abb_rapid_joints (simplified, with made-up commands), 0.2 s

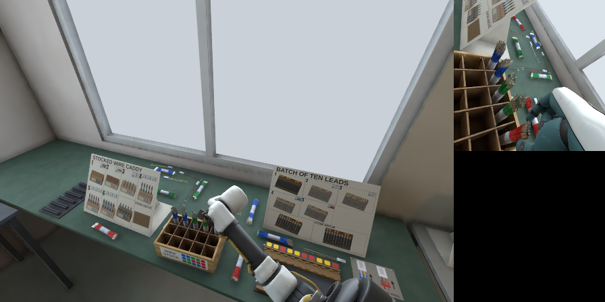R joints 7 22 104 13 -75 17, 481 -361 934, 0 0 -100, 98 -20 0, 17, tips 14 24 125, 15 70 125, 7 43 72, -10 41 61, -22 40 57. Torso joints 448. Base. Head -40 32. Camera 60 -62 1574, 65 -55 -53, -64 -76 0
MoveAbsJ [7.5,22.3,103.9,12.8,-74.7,16.6], v10, fine, tool0;
g_MoveTo 17.5;
Set_thumb [14.4,24.0,124.6];
Set_index [15.2,69.9,125.4];
Set_middle [6.6,43.1,71.8];
Set_ring [-9.7,40.9,61.5];
Set_little [-22.1,40.1,56.9];
Set_torso [448.3];
Set_base [0.0,0.0,0.0];
Set_head [-40.1,31.6];

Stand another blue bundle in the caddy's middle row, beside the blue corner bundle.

MoveAbsJ [7.5,22.3,103.9,12.8,-74.8,16.6], v10, fine, tool0;
g_MoveTo 17.9;
Set_thumb [14.6,23.8,124.6];
Set_index [15.4,69.8,125.3];
Set_middle [5.7,43.7,73.8];
Set_ring [-9.7,41.1,63.2];
Set_little [-21.1,40.1,58.9];
Set_base [-0.1,0.2,0.0];
Set_head [-40.0,31.6];
